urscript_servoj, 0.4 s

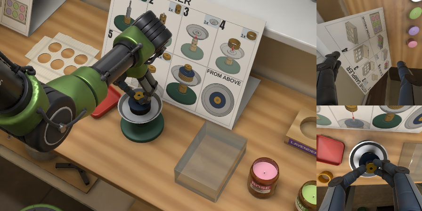R joints -18 11 68 33 -86 76, 475 -45 128, 5 -10 -99, 46 -88 11, 13, tips 0 -14 142, 12 17 145, -12 16 145. L joints 41 1 104 -28 -108 -46, 383 547 280, 35 29 -89, -94 11 -33, 126, tips 0 75 145, 12 -74 147, -12 -74 147. Torso joints 819. Base. Camera 39 -726 1154, 35 48 -80, 77 -64 -4
servoj([-0.3111, 0.1907, 1.1864, 0.5821, -1.5055, 1.3205]) # right
rq_move(229) # right
set_thumb([0.000, -0.014, 0.142]) # right
set_index([0.012, 0.017, 0.145]) # right
set_middle([-0.012, 0.016, 0.145]) # right
servoj([0.7156, 0.0226, 1.8220, -0.4807, -1.8804, -0.8029]) # left
rq_move(0) # left
set_thumb([0.000, 0.075, 0.145]) # left
set_index([0.012, -0.074, 0.147]) # left
set_middle([-0.012, -0.074, 0.147]) # left
set_torso([0.819])
set_base([0.000, 0.000, 0.0000])

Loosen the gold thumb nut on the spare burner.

servoj([-0.3140, 0.2226, 1.1303, 0.5459, -1.5876, 1.1486]) # right
rq_move(255) # right
set_thumb([0.000, 0.019, 0.121]) # right
set_index([0.012, -0.015, 0.129]) # right
set_middle([-0.012, -0.015, 0.129]) # right
servoj([0.7144, 0.0244, 1.8212, -0.4813, -1.8823, -0.8026]) # left
set_base([0.000, 0.000, 0.0002])
